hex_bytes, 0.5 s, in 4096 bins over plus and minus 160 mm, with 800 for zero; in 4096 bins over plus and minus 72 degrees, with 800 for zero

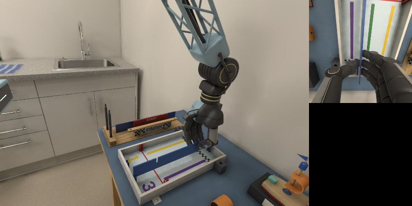R 188 363 454, 0 100 6, -49 -5 87, 0, tips 0 -11 175, 30 10 178, 0 10 178, -30 10 178. Camera 1217, 3 42 91, 100 -6 0

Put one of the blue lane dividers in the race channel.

7F27EF92C7C280E80FFFF800800800800800800800800800800800800
